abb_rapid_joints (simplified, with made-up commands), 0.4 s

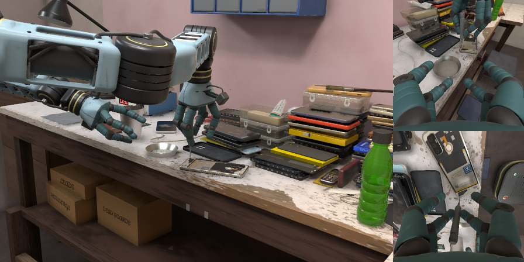R joints 77 37 -73 73 -99 87 35, 588 -210 786, 8 12 -99, -100 3 -8, 44, tips 19 -30 131, 19 30 131, -19 9 129, -19 -14 131. L joints 61 37 -86 108 -154 25 -48, 514 -62 778, 52 -74 -42, -82 -57 0, 87, tips 19 52 131, 19 -51 131, -19 -18 131, -19 18 131. Torso joints 540. Camera -100 -897 1070, 68 68 -27, 71 -71 1
T_ROB_R: MoveAbsJ [77.1,37.4,-73.2,72.9,-99.2,87.5,34.7], v10, fine, tool0;
T_ROB_R: g_MoveTo 43.7;
T_ROB_R: Set_thumb [18.7,-30.0,131.3];
T_ROB_R: Set_index [18.6,29.9,131.3];
T_ROB_R: Set_middle [-18.6,9.5,128.6];
T_ROB_R: Set_ring [-18.6,-14.2,131.1];
T_ROB_L: MoveAbsJ [60.9,37.1,-86.0,108.0,-154.0,24.9,-47.9], v10, fine, tool0;
T_ROB_L: g_MoveTo 86.5;
T_ROB_L: Set_thumb [18.6,51.5,130.9];
T_ROB_L: Set_index [18.6,-51.2,130.9];
T_ROB_L: Set_middle [-18.6,-18.4,131.0];
T_ROB_L: Set_ring [-18.6,18.0,131.1];
Set_torso [539.8];

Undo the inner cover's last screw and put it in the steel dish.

T_ROB_R: MoveAbsJ [79.2,31.0,-74.1,60.0,-95.8,90.3,-9.2], v150, fine, tool0;
T_ROB_R: g_MoveTo 43.9;
T_ROB_R: Set_index [18.6,30.1,131.2];
T_ROB_R: Set_middle [-18.6,-5.1,121.8];
T_ROB_R: Set_ring [-18.6,3.9,123.2];
T_ROB_L: MoveAbsJ [61.0,37.1,-86.1,108.0,-153.9,24.9,-47.9], v10, fine, tool0;
T_ROB_L: g_MoveTo 86.4;
T_ROB_L: Set_thumb [18.6,51.2,131.1];
T_ROB_L: Set_index [18.6,-51.1,130.9];
T_ROB_L: Set_middle [-18.6,-18.4,130.4];
T_ROB_L: Set_ring [-18.6,18.4,130.4];
